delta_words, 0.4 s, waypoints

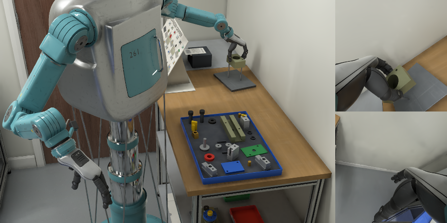R -213 795 884, 0 100 0, 84 0 -55, 96, tips 15 -12 123, 21 106 124, 4 106 125. L 338 907 2000, -3 100 2, -94 -2 -35, 52, tips 16 -11 125, 23 -78 125, 6 -78 125. Base. Camera 1888, 0 52 85, 100 1 0

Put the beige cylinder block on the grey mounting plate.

R right 0 L down 9 tipaway 0 close 15t501472495i499513498m500515496 B500500500
